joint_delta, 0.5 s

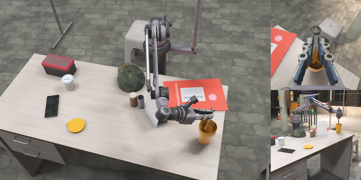R joints -17 61 113 62 105 81, 493 359 220, -50 74 -45, 82 57 2, 12. Camera 1238 332 1228, -61 -25 -76, -29 95 -7

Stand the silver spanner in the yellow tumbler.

R505556548498504497494
